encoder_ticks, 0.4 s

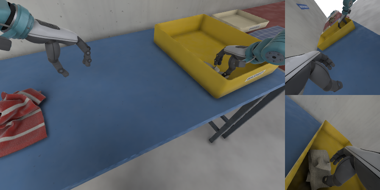R joints 103 63 -91 99 -121 47 -138, 656 -329 53, 17 2 -98, 98 11 17, 50, tips 15 14 124, 21 80 126, 4 79 125. L joints 90 54 -50 115 84 -82 13, 527 196 162, 1 0 -100, -73 69 -1, 51, tips 15 -13 125, 21 -80 125, 4 -80 125. Torso joints 160. Base. Head 0 50. Camera 213 0 407, 64 0 -77, 0 -100 0
3217,2767,1009,3169,670,2582,475,50,15,14,124,21,80,126,4,79,125,3074,2666,1480,3360,3006,1113,2200,51,15,-13,125,21,-80,125,4,-80,125,160,0,0,2048,2048,2617

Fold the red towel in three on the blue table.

3333,2751,1034,3145,790,2687,398,50,15,14,125,21,80,126,4,79,125,3073,2666,1479,3361,3003,1114,2203,52,15,-13,125,21,-80,126,4,-80,125,161,0,0,2048,2048,2617
